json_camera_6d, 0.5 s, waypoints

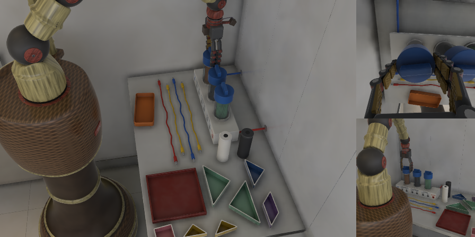R 149 -279 1636, 0 66 75, 27 72 -64, 78. Camera 1273, 0 -66 -75
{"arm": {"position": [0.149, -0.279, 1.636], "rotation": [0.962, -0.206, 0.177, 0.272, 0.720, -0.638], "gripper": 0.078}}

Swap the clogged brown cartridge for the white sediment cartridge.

{"arm": {"position": [0.146, -0.302, 1.605], "rotation": [0.965, -0.204, 0.166, 0.263, 0.722, -0.640], "gripper": 0.068}}
